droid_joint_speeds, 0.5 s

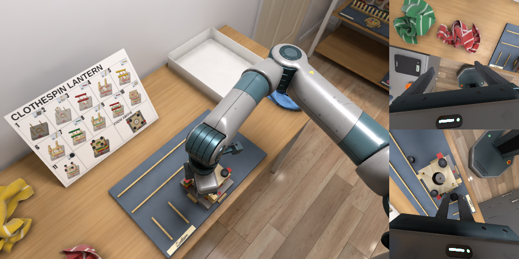R joints 90 43 -87 120 -89 92 -137, 522 -189 142, 1 0 -100, -56 83 0, 25. L joints 111 35 -98 81 -74 97 -135, 677 245 304, 0 0 -100, 0 -100 0, 128. Torso joints 727. Base. Camera 444 99 898, 18 -52 -83, -93 -37 3

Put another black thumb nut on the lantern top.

[0.00, 0.09, -0.02, 0.08, 0.00, -0.02, -0.37, 1.00, 0.00, 0.00, 0.00, 0.00, 0.00, 0.00, 0.00, 0.00, -0.001, 0.000, 0.000, 0.000]
